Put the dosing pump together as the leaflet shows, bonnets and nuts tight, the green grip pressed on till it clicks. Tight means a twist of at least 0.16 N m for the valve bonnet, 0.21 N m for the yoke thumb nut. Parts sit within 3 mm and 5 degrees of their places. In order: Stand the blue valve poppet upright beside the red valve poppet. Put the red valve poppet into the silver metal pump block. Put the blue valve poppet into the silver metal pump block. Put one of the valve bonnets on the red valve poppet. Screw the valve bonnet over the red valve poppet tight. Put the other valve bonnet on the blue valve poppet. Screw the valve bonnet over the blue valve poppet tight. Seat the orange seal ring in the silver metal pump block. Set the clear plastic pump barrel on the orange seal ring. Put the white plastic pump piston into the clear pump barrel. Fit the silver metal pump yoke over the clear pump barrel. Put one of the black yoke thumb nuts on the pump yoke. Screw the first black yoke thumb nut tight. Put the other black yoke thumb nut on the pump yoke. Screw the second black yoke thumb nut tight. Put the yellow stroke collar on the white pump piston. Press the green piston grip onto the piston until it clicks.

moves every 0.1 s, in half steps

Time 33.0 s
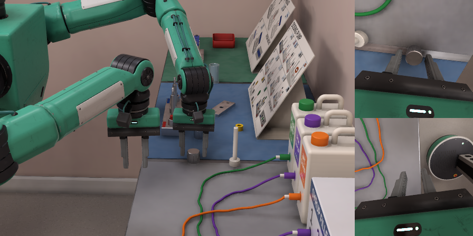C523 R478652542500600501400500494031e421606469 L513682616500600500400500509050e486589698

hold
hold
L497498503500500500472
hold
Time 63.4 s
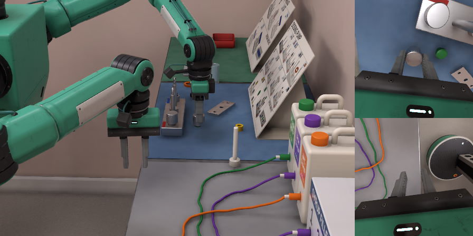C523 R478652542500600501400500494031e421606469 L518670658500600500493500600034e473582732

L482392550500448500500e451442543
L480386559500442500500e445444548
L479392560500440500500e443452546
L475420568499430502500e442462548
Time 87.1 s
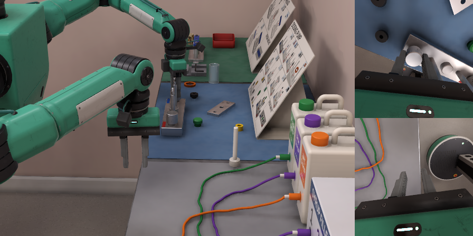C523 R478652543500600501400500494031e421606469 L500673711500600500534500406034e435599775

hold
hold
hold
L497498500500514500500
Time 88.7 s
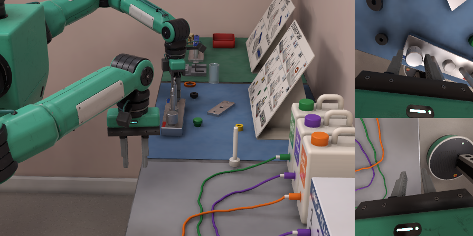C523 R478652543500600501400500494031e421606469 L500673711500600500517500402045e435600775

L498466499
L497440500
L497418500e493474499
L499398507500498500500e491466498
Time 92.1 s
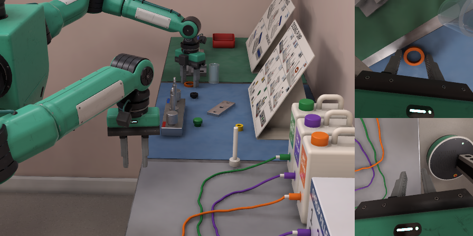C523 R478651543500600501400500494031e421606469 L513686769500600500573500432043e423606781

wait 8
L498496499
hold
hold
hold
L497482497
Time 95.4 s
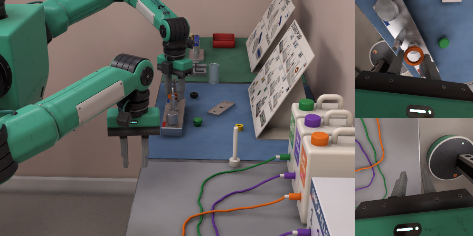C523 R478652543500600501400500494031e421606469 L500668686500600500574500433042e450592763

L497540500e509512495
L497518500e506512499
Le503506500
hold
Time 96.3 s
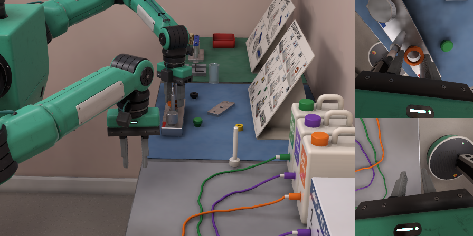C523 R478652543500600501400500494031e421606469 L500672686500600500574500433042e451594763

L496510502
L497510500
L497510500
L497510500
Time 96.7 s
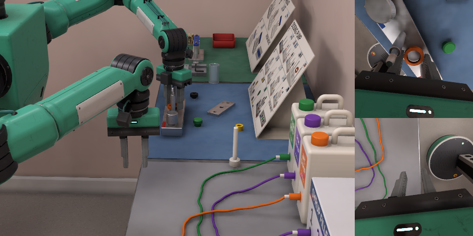C523 R478652543500600501400500494031e421606469 L499675687501600500574499433042e451595763

L497508500
L497510500
L497512500
L497514500
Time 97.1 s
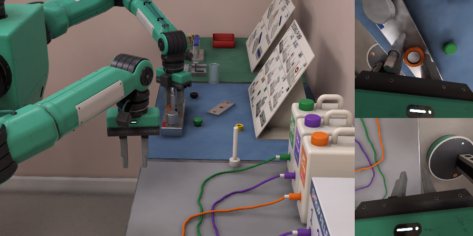C523 R478652543500600501400500494031e421606469 L499677686501600500574499433043e452596763

L499510502
hold
L499504502
hold
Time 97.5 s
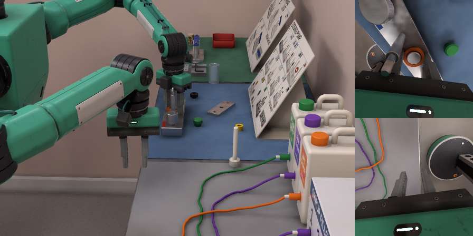C523 R478652543500600501400500494031e421606469 L499678686501600500574499433043e452597763

hold
hold
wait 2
L499498502501500498507
hold
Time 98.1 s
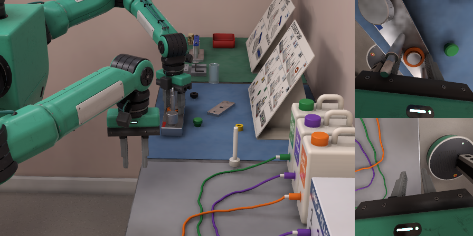C523 R478652543500600501400500494031e421606469 L499678687502600500574499433050e452597763

hold
hold
L497492500
L497482500
L497474500499500502500
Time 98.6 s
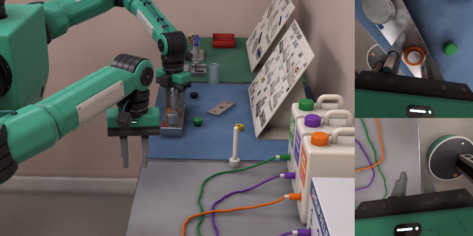C523 R478652543500600501400500494031e421606469 L499676687502600501574499433050e452596763

L498472499
L498480499500500500485
hold
L497496500
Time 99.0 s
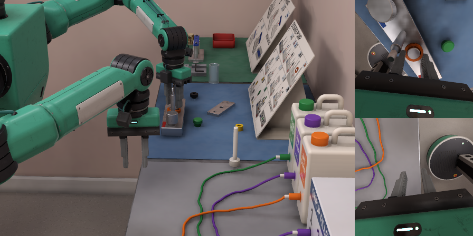C523 R478652543500600501400500494031e421606469 L499673686501600500574499433035e451595763

hold
L499498502498496499500
L499500502498486499500e500496500
L499500502500474500500
L497498500500460500500
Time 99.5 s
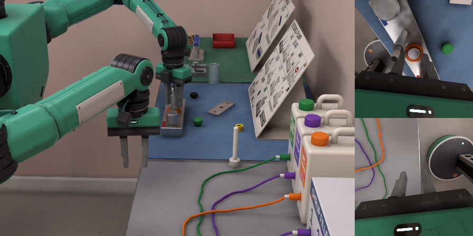C523 R478651543500600501400500494031e421606469 L499673687502600500580499440035e451594764

L498498499499446502500
L497498500499432502500e503496497
L499498502500422500500
L497498500500418500500
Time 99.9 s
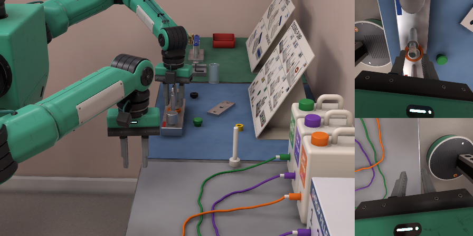C523 R478652543500600501400500494031e421606469 L499673687501600500598499483035e451594763

L497498500500418500500e504496495
L497498500500420500500
L497498500500428500500
L497500500500440500500
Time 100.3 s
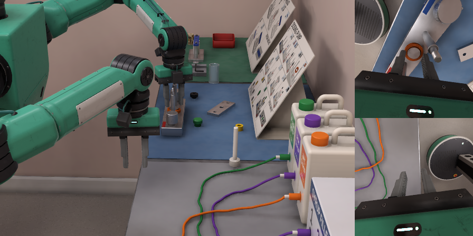C523 R478652543500600501400500494031e421606469 L499673686501600500592499539035e451594763

L499500502500454500500e503496497
L499500502498468499500
L498498499498482499500
hold
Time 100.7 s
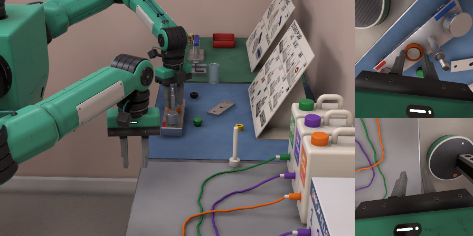C523 R478652543500600501400500494031e421606469 L499673686502600500579499561035e451593763

hold
L499498502
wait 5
L497502503
L497506503
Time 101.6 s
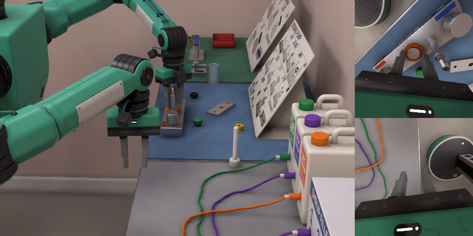C523 R478652543500600501400500494031e421606469 L499673687502600500579499561035e451593763

L497508500
L498508499
L497508500
L499510502
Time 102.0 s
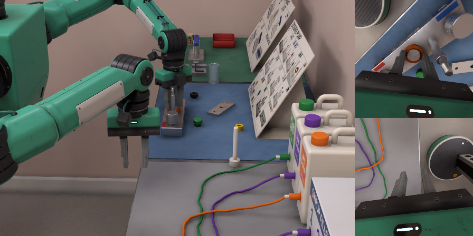C523 R478652543500600501400500494031e421606469 L499675687502600500579499561035e451594763

L499510502
L499508502
L497506500
hold
hold
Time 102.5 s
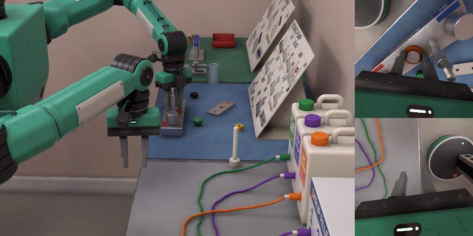C523 R478651543500600501400500494031e421606469 L499677687502600500579499561035e451595763

hold
L497498500
L497492500
L497478500
L499462502
L500438503e492472501
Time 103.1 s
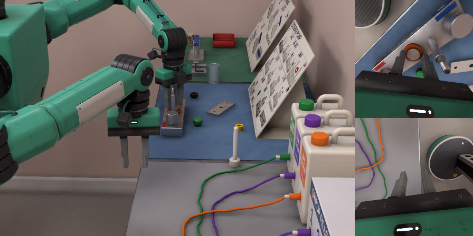C523 R478652543500600501400500494031e421606469 L499673687502600500579499561035e450594764

L501416506e486464501
L504394517e476460506
L510388535502500501503
L526418569
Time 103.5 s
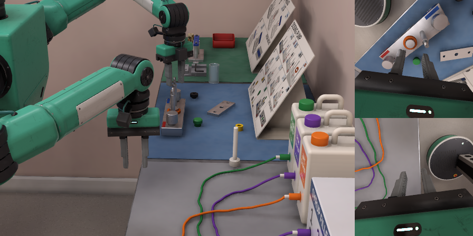C523 R478652543500600501400500494031e421606469 L500655689502600500579499561035e445586766

L541462601500502500503
L547492622e460524532
L549504626500502500503e465520526
L547514625e472520521
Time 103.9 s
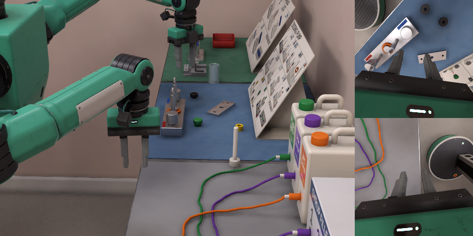C523 R478651543500600501400500494031e421606469 L510648713501600499580500560044e436590772

L547520622e483522514
L547526622503502500500e494518508
L548528620503502500505e500514503
L550526622501502498500
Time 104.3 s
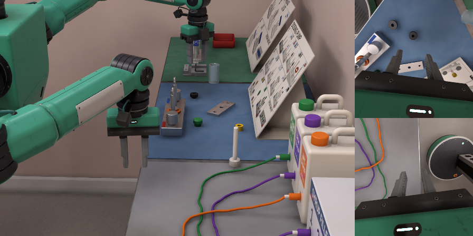C523 R478651543500600501400500494031e421606469 L520653739500600499581500559049e433594775

L548526623
L547528622503502500500
L545526618503502500504e531510484
L541522604e537508481
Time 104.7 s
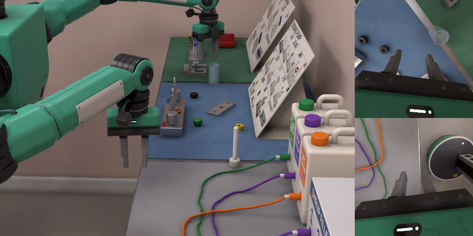C523 R478651543500600501400500494031e421606469 L529658764500600499582501558053e436597774

L535518586e538508479
L522516558e530508483
L512514533e520506488
L504508514
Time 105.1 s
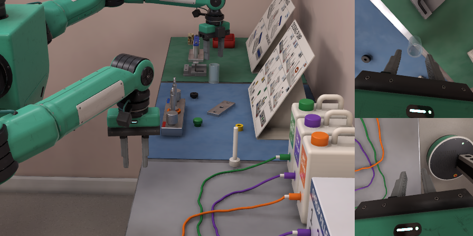C523 R478652543500600501400500494031e421606469 L535662778500600499582500557053e441598771

hold
hold
hold
hold
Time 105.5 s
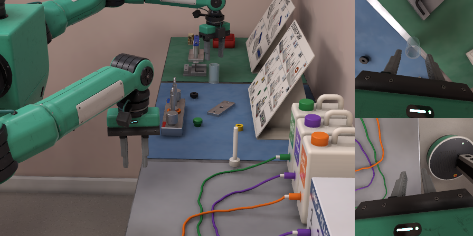C523 R478651543500600501400500494031e421606469 L535663778501600500582500557053e442598771

L498498499500502500500
L500498497
hold
hold
hold
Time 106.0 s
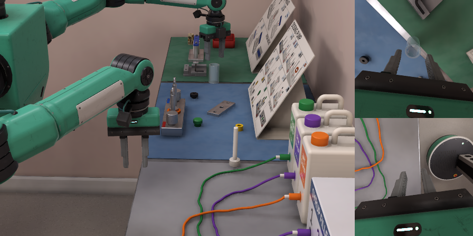C523 R478651543500600501400500494031e421606469 L535663778500600500582500557053e442598771

L497510497
L497524495
L498538493
L498544496
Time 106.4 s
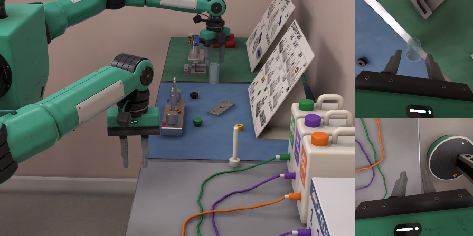C523 R478651543500600501400500494031e421606469 L535669777500600500582500557053e442600771

L497538497
L498526499
L498512499
hold
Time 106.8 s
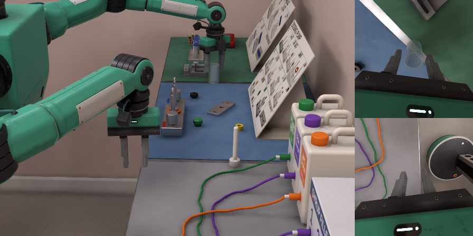C523 R478651543500600501400500494031e421606469 L536674777500600500582500557053e443603770

hold
L497496497500498500474
hold
hold
L497498500
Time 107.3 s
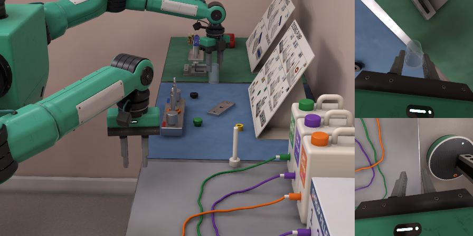C523 R478651543500600501400500494031e421606469 L535674777500600500582500557037e443603770

hold
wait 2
L498484499
L497468495
L489452473501502498500e492478504
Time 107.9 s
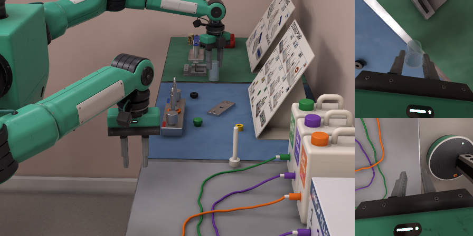C523 R478652543500600501400500494031e421606469 L535670776500600500582500558037e443602771

L477446450e480472509
L464444421e474474512
L458448403499500502500
L454448392
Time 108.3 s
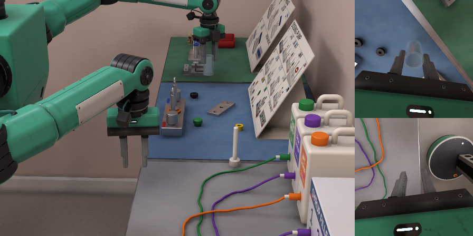C523 R478651543500600501400500494031e421606469 L528660759501600501582499557037e436597774

L453448391499502502500
L453446391e492478501
L453446391e498474496
L454446389e504474493
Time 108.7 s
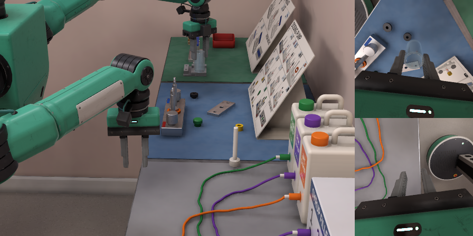C523 R478652543500600501400500494031e421606469 L519649737501600501583499556037e433593775

L453448391499502502500e513476487
L454446389e520472483
L453448391e524468478
L453458388
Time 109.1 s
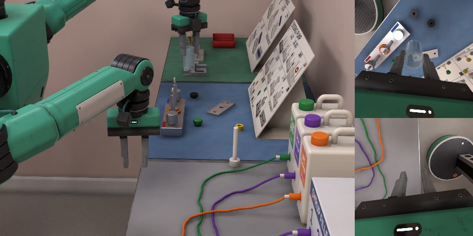C523 R478652543500600501400500494031e421606469 L511639717501600501583499555037e435587772

L452472385499502502500
L451488384
L453508388499502502500e545474462
L462550417e540494471
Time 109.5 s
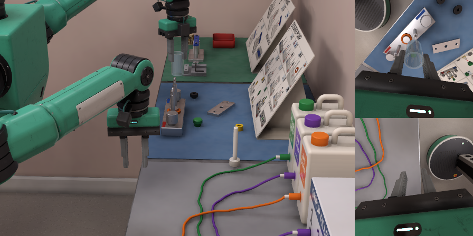C523 R478651543500600501400500494031e421606469 L501638691501600501584499554037e443582766

L477586450e534516481
L488598477e526530490
L494584492e519530495
L496560499e514522496
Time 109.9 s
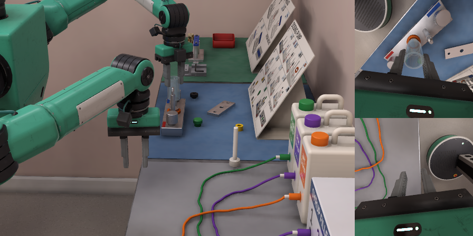C523 R478651543500600501400500494031e421606469 L499657686500600500584500554037e448586763

L496538499
L497518497
L498504499
hold
hold
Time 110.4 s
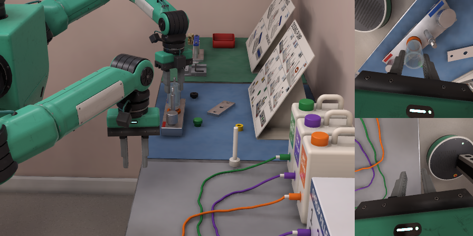C523 R478652543500600501400500494031e421606469 L499660686500600500584500554037e449588763

hold
hold
L497498503
hold
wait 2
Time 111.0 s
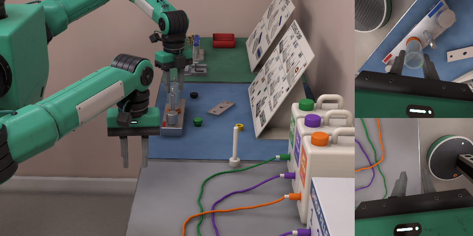C523 R478652543500600501400500494031e421606469 L499660686500600500584500554037e449588763

L497502500
L497506500
L497508500
L500508500
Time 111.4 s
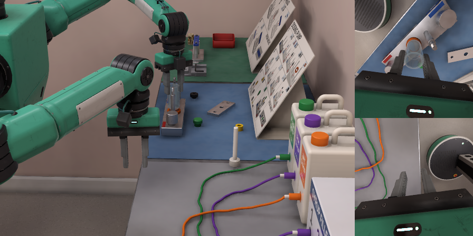C523 R478652543500600501400500494031e421606469 L499662686500600500584500554037e449589763

L500510500
L497510500
L497508500
L497508500
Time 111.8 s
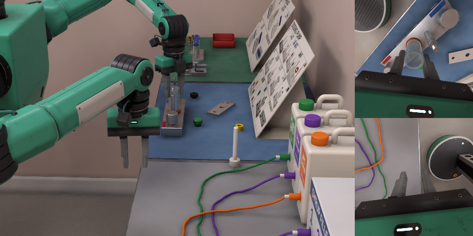C523 R478652543500600501400500494031e421606469 L499664686500600500584500554037e449590763

L499508502
hold
hold
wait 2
L497500500500500500512
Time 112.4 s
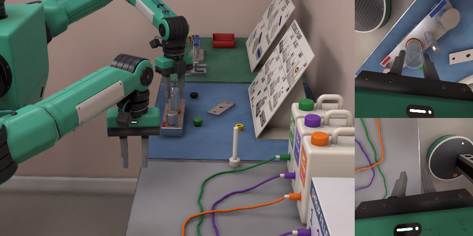C523 R478652543500600501400500494031e421606469 L499665686500600500584500554037e450590763

hold
hold
hold
L499490502
L499478502
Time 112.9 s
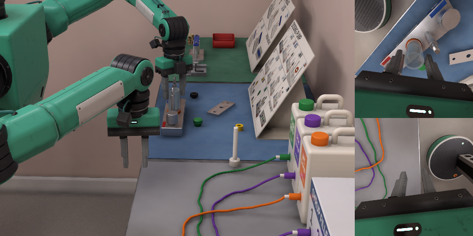C523 R478652543500600501400500494031e421606469 L499665686500600500584500554049e450590763

L497456500
L498434499
L508426481501500498497e508464481
L528436451e538456451
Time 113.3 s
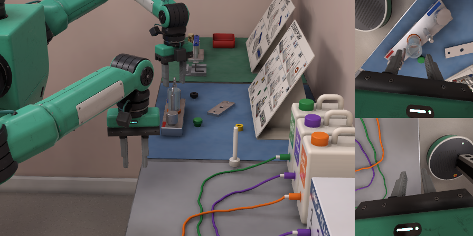C523 R478651543500600501400500494031e421606469 L500653685501600500584499554046e449585762

L545458421500500500497
L556482401
L560500394500500500496
L558504392e575490394
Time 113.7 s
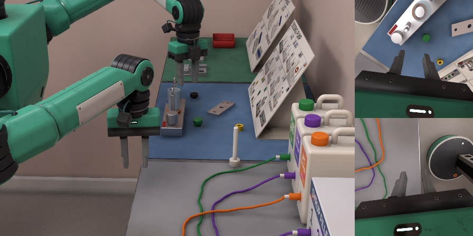C523 R478652542500600501400500494031e421606469 L509648669500600500584500554039e464580745

L558504392500500497497e567494392
L558504392e562502388
L561506392498500499496e556512388
L560506394e550516383
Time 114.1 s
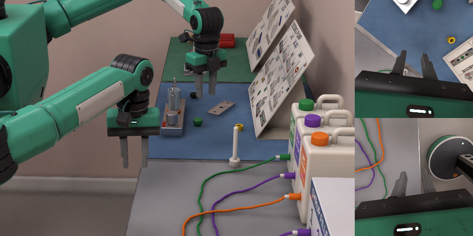C523 R478651542500600501400500494031e421606469 L524649643500600500584500554032e477580723

L561506395498500499497e543518380
L560504394500500497500
L555504403
L545504421
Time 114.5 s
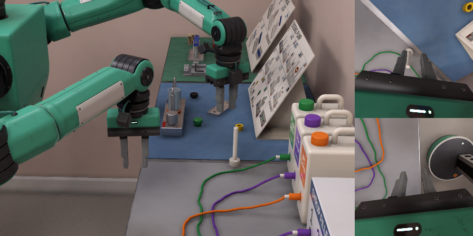C523 R478652542500600501400500494031e421606469 L536650620500600501584500554029e484584698

L534504443500500497497
L521508465
L510508485
hold
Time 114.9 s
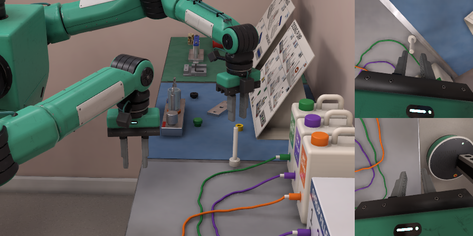C523 R478652542500600501400500494031e421606469 L541652611500600501584499554026e486588686

hold
hold
hold
L499498502
L499500502
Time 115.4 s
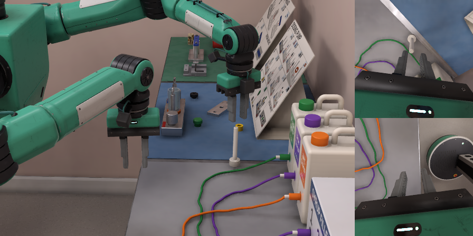C523 R478652542500600501400500494031e421606469 L542652611501600501584499554026e486588686

L497506500
L494514498e500504490
L493526496499500502500
L493534496
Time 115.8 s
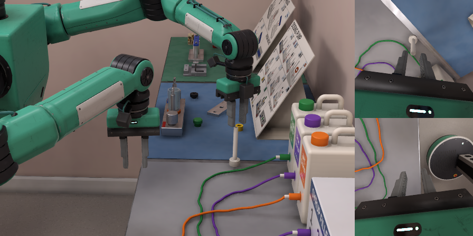C523 R478652542500600501400500494031e421606469 L541655610500600500584500554026e486589686

L494540501
L496538502
L497530503
L497520503
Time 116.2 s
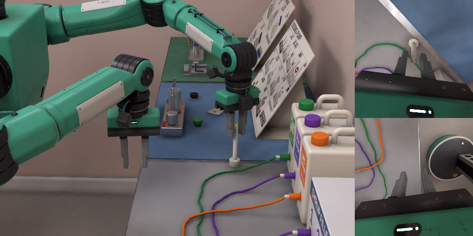C523 R478652542500600501400500494031e421606469 L541663610500600500584500554026e487593686

hold
hold
L497498500
L497498500500500500474
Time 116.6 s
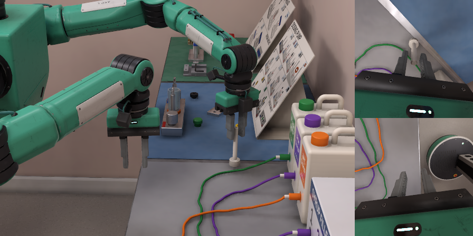C523 R478652542500600501400500494031e421606469 L541665610500600500584500554026e487594686

hold
hold
hold
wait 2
L497482503
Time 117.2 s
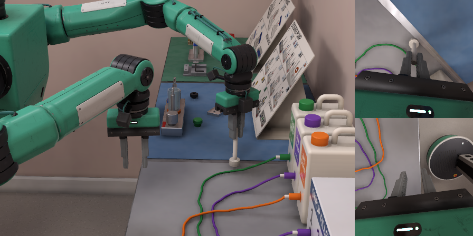C523 R478652542500600501400500494031e421606469 L541665610500600500584500554011e487594685

L495466506e497480497
L488446521
L476436542
L461434572
